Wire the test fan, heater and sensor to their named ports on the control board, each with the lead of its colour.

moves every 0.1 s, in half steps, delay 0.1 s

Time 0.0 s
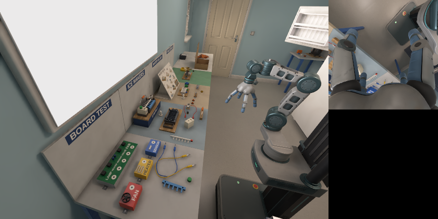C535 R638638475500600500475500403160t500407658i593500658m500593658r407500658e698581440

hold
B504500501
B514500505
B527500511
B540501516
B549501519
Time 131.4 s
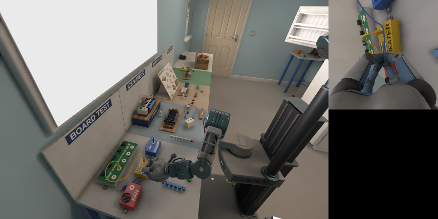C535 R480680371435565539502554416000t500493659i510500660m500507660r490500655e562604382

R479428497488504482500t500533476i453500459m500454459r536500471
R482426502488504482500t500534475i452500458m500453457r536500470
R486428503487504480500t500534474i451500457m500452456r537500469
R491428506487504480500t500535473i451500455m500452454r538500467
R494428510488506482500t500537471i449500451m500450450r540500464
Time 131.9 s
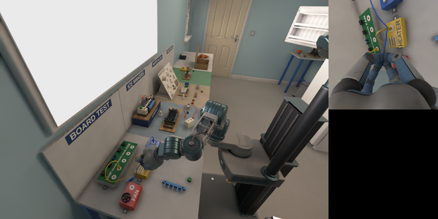C535 R476661371449580533508542410000t500493659i510500660m500507660r490500655e559597388

R499428513488506482500t500538469i447500448m500448447r542500461
R503434514490504482500t500540466i446500443m500446442r544500457
R507442515492504483500
R509458512493504487500
R508480506
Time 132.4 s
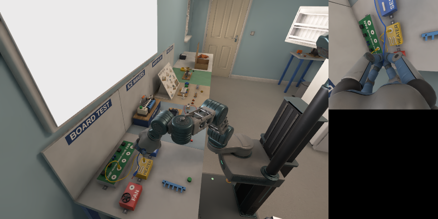C535 R477643374465590525510530405000t500493659i510500660m500507660r490500655e555593381

hold
hold
hold
R500500498
hold
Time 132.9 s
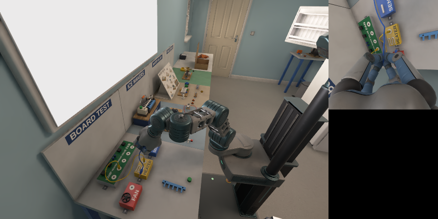C535 R477642374466591525510530405000t500493659i510500660m500507660r490500655e555593380

hold
hold
hold
hold
hold
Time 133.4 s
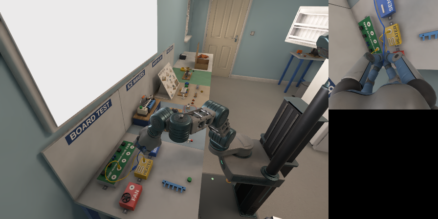C535 R477642374466590525510530405000t500493659i510500660m500507660r490500655e555593380

hold
hold
hold
hold
hold
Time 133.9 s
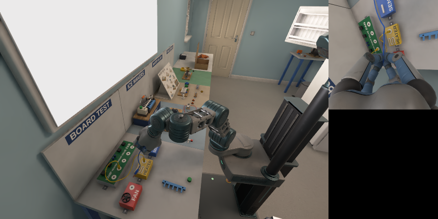C535 R477642374466590525510530405000t500493659i510500660m500507660r490500655e555593380

hold
hold
hold
hold
hold
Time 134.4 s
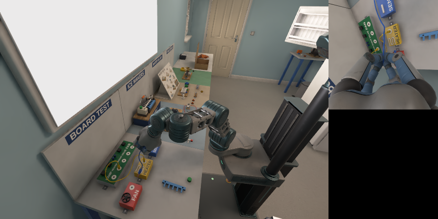C535 R477642374466590525510530405000t500493659i510500660m500507660r490500655e555593380

hold
hold
hold
hold
hold
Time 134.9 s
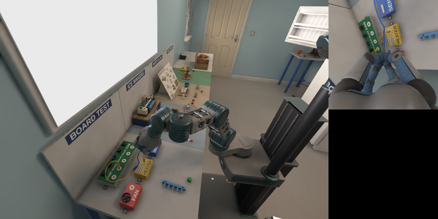C535 R477642374466590525510530405000t500493659i510500660m500507660r490500655e555593380

hold
hold
hold
hold
hold
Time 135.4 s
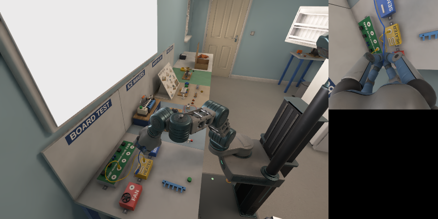C535 R477642374466590525510530405000t500493659i510500660m500507660r490500655e555593380

hold
hold
hold
hold
hold
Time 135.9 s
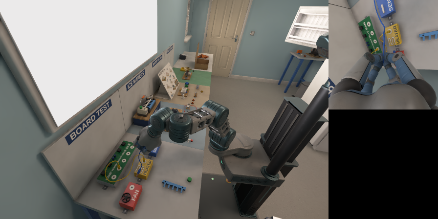C535 R477642374466590525510530405000t500493659i510500660m500507660r490500655e555593380

hold
hold
hold
hold
hold
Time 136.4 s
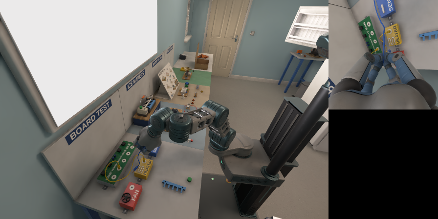C535 R477642374466590525510530405000t500493659i510500660m500507660r490500655e555593380

hold
hold
hold
hold
hold
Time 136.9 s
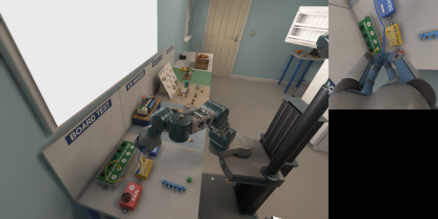C535 R477642374466590525510530405000t500493659i510500660m500507660r490500655e555593380

hold
hold
hold
hold
hold
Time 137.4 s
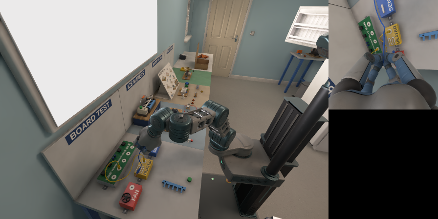C535 R477642374466590525510530405000t500493659i510500660m500507660r490500655e555593380

hold
hold
hold
hold
hold
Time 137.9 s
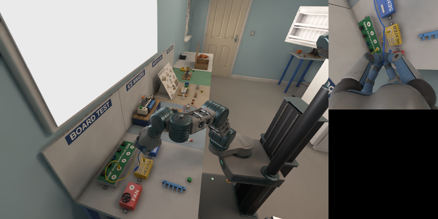C535 R477642374466590525510530405000t500493659i510500660m500507660r490500655e555593380

hold
hold
hold
hold
hold
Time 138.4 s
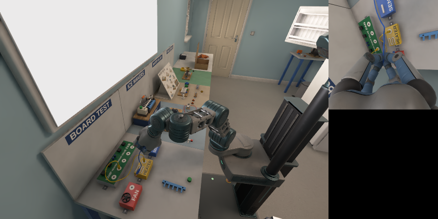C535 R477642374466590525510530405000t500493659i510500660m500507660r490500655e555593380

hold
hold
hold
hold
hold
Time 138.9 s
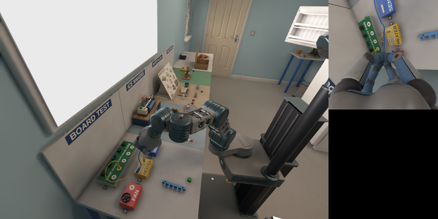C535 R477642374466590525510530405000t500493659i510500660m500507660r490500655e555593380

hold
hold
hold
hold
hold
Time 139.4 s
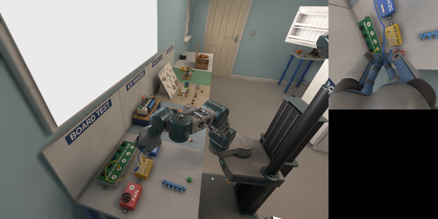C535 R477642374466590525510530405000t500493659i510500660m500507660r490500655e555593380

hold
hold
hold
hold
hold
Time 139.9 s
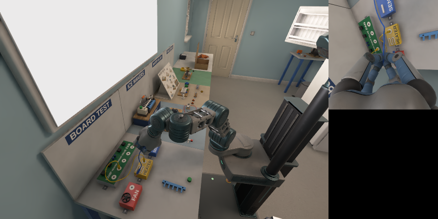C535 R477642374466590525510530405000t500493659i510500660m500507660r490500655e555593380

hold
hold
hold
hold
hold
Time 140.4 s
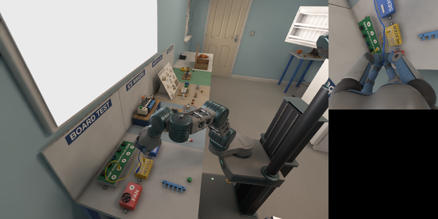C535 R477642374466590525510530405000t500493659i510500660m500507660r490500655e555593380

hold
hold
hold
hold
hold
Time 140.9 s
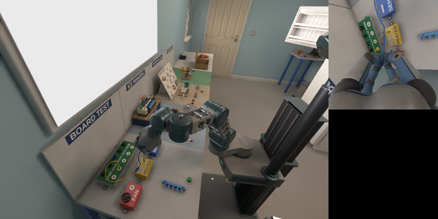C535 R477642374466590525510530405000t500493659i510500660m500507660r490500655e555593380

hold
hold
hold
hold
hold
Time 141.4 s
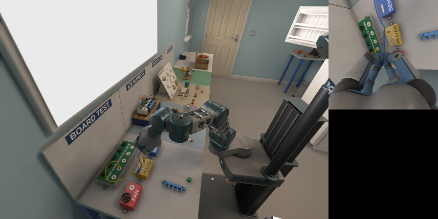C535 R477642374466590525510530405000t500493659i510500660m500507660r490500655e555593380

hold
hold
hold
hold
hold
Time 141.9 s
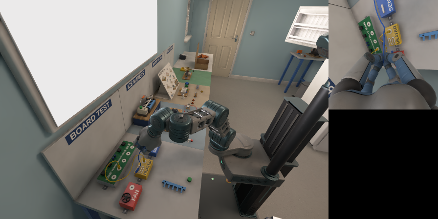C535 R477642374466590525510530405000t500493659i510500660m500507660r490500655e555593380

hold
hold
hold
hold
hold
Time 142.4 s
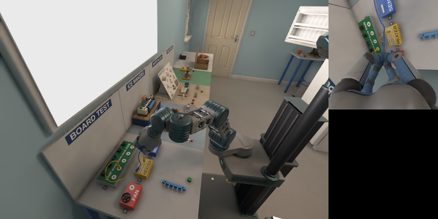C535 R477642374466590525510530405000t500493659i510500660m500507660r490500655e555593380

hold
hold
hold
hold
hold
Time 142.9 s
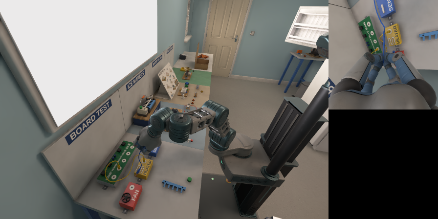C535 R477642374466590525510530405000t500493659i510500660m500507660r490500655e555593380

hold
hold
hold
hold
hold
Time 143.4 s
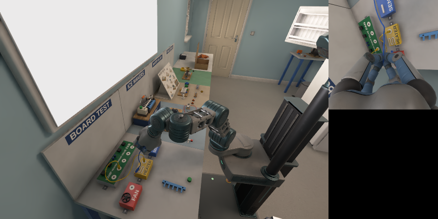C535 R477642374466590525510530405000t500493659i510500660m500507660r490500655e555593380

hold
hold
hold
hold
hold
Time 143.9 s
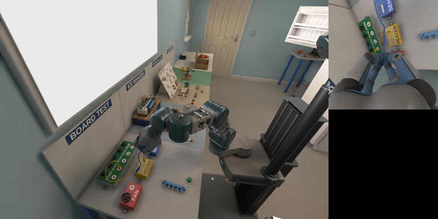C535 R477642374466590525510530405000t500493659i510500660m500507660r490500655e555593380

hold
hold
hold
hold
R520498506498502498500e518484516
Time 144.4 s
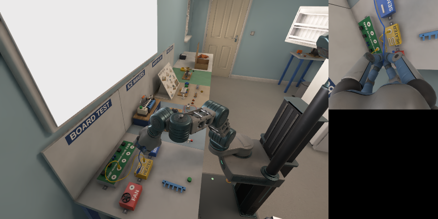C535 R477642374466590525510530405000t500493659i510500660m500507660r490500655e555593380

R540498512495504497500e533472538
R558498520495506495500e537472555
R563504525492508494500
R563512533492510494500
R563518543492510492500
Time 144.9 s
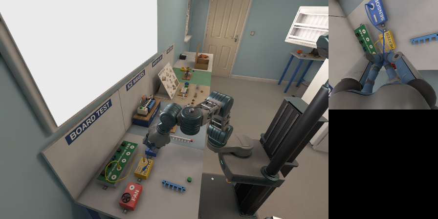C535 R492643380471593523505525403000t500493659i510500660m500507660r490500655e565586396

R560526546492510492500
R556534547492510492500
R550544540492510492500
R544552533492508492500
R546554531492508492500
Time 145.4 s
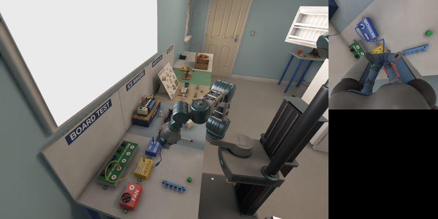C535 R506654391479596519498519402000t500493659i510500660m500507660r490500655e574582417

R550550532492510492500
R555542535492510492500
R556536539492510492500
R556536541492510492500
R554540539492510492500
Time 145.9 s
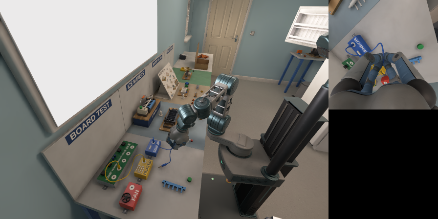C535 R521666400487598515489513401000t500493659i510500660m500507660r490500655e584581432

R552544538494508491500
R549548536494506493500
R546554533
R544556531
R541558528
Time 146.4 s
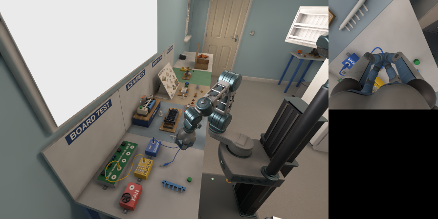C535 R533678409491599512486510402000t500493659i510500660m500507660r490500655e589580439

R537558527
R532554523
R525546521
R520538516
R517530513e496506501
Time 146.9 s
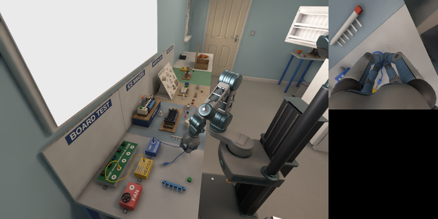C535 R542693415491599511486510402000t500493659i510500660m500507660r490500655e590580440

R510516506e499506504
R505504503e502502500
Re504504501
hold
hold
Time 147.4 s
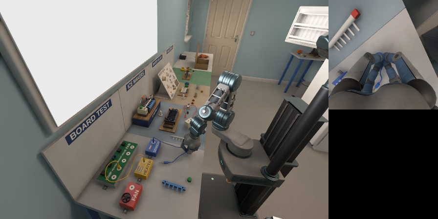C535 R544696416492599512486510402000t500493659i510500660m500507660r490500655e590581440

hold
hold
hold
hold
hold
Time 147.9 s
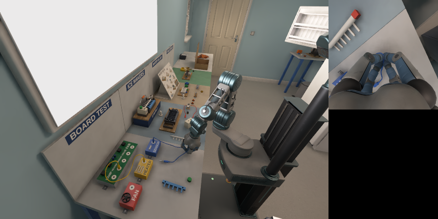C535 R544696416492599511486510402000t500493659i510500660m500507660r490500655e591582441

Rt500535471i450500451m500451450r540500463
Rt500517485i470500475m500472475r522500483
Rt500493496i501500494m500504494r497500499
Rt500484499i513500498m500517498r487500503
Rt500482501i514500499m500518499r485500504
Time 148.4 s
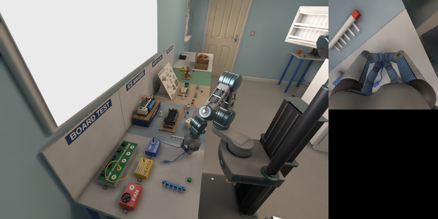C535 R544696416492599511486510402001t500489656i512500657m500510657r488500654e591582441

Ri510500501m500512501r490500503
Rt500496501m500505501
hold
Rt500502500
hold
R500490500
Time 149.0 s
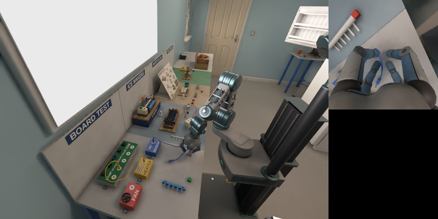C535 R544696416492599511486510402029t500476658i523500657m500524658r477500657e591582441

R502472498
R503456493
R502446489
R494446483501490506500
R485452479504472516500
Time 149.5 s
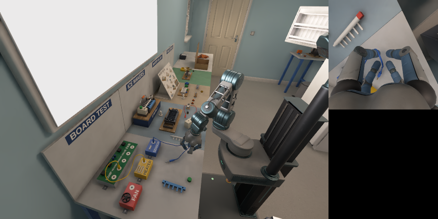C535 R544686414491599511486510401029t500476657i523500657m500524658r477500657e596580445

R473464473505460521500
R464480469507456523500
R456494467510456524500
R454502467510458524500
R454508469512458526500
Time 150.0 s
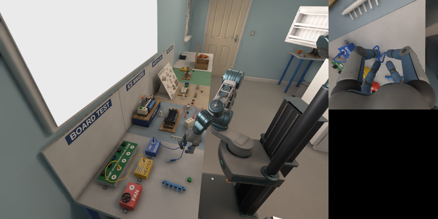C535 R536679407470595509517515403029t500476657i523500657m500524658r477500657e597580446

R452512470514458527500
R453514472518460527500e482506457
R453518474520460526500e483510451
R460522478515468521500
R468526485509482514500
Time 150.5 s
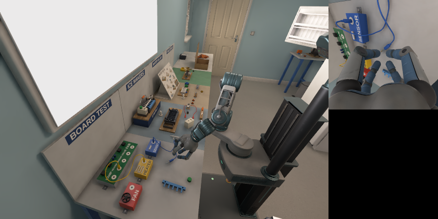C535 R522682400446584507546536419029t500476657i523500657m500524658r476500657e591581436

R480522492504492507500
hold
R498504502
hold
hold
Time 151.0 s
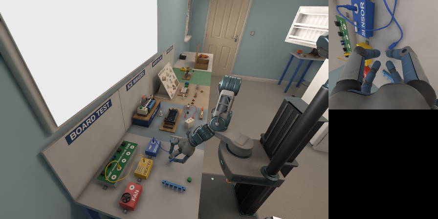C535 R517686397440580505551543425029t500476657i523500657m500524658r476500657e588583430

hold
R506502509498486502500
R512506516497470503500
R515506519495464505500e533498548
R513506520495464507500e536500543
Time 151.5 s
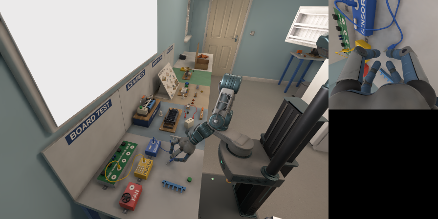C535 R519687399439579495560543432029t500476657i523500657m500524658r476500657e590582434

R514504517496466509500e534500540
R514504517494466510500e529500537
R513504520494466512500e524500534
R513502522495466513500e517500531
R515504519495468515500e510504526
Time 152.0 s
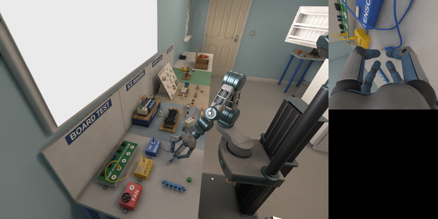C535 R523688404437571470575548455029t500476657i523500657m500524658r476500657e599582446

R512504518496470517500e503508524
R513502522497478513500e505508523
R513502522497488507500e506506519
R509504512
hold
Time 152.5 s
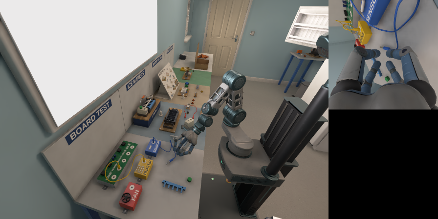C535 R526688409436564458577554466029t500476657i523500657m500524658r476500657e600584450

R500502500
hold
hold
R481508490503508495500
R463518480506516488500e483510469
R457524473508518488500
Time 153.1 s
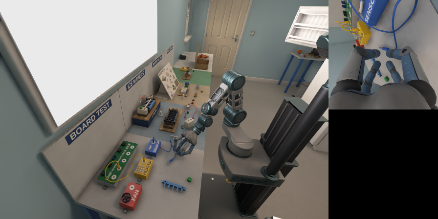C535 R523690407436566461577553464029t500476657i523500657m500524658r476500657e598585447

R464526477508518490500
R469524482506516492500
R477522489505510495500
R486518493502506498500
R491516496
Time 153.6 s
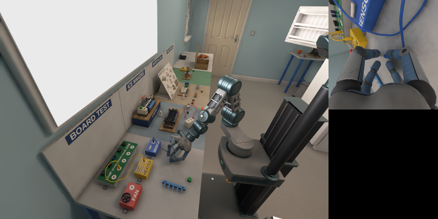C535 R515697403438573473576548457029t500476657i523500657m500524658r476500657e590589439

R493508497500500500500
R498504500
hold
hold
hold
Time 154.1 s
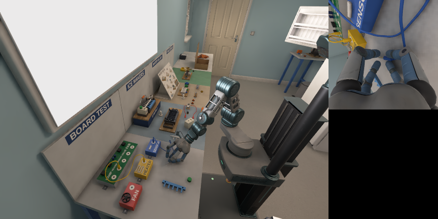C535 R514698403438573473576548456027t500476657i522500657m500522657r476500657e589589439

R500506500t500505500i496500501m500496501r505500500
R500508500
R500508500t500505500i496500501m500496501r505500500
R500510500t500505500i496500500m500496500r505500500
Rt500505500i495500500m500495500r505500500
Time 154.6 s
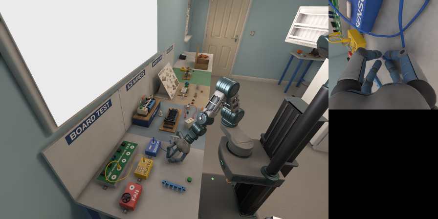C535 R514698403437573473576548456018t500481658i519500658m500518658r481500658e588590438

Rt500505500i495500500m500495500r505500500
Rt500505500i494500500m500494500r505500500
Rt500505500i493500499m500493499r505500500
Rt500505500i492500499m500492499r505500500
Rt500506499i491500498m500491498r506500499
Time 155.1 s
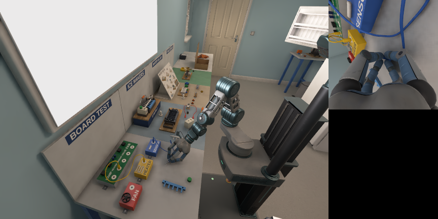C535 R514698403437573473576549456009t500489658i517500659m500517659r488500658e589590439

Rt500505499i490500498m500490498r506500499
Ri489500497m500489497r506500499
R498510498t500504498i490500496m500490496r506500497
R498508498t500507497i488500494m500488494r509500495
R498506498t500506497i487500494m500487494r508500495
R498504498
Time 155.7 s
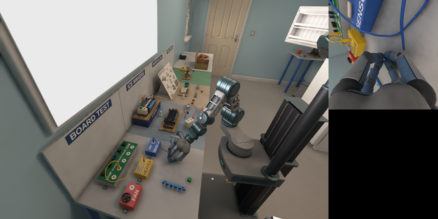C535 R514698403438573473576548456006t500491659i517500661m500516661r489500659e589589439

R498500498
R500496500t500505497r507500496
R500488500i487500494
R500482500t500504497m500490495
R500472500i490500495r507500496
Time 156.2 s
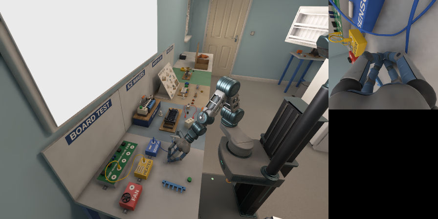C535 R514696402438573473576548456003t500491658i514500660m500514660r489500658e590588440

R500468500r506500496
R500478500t500504498r506500497
R500492500
Rt500503498r506500497
hold
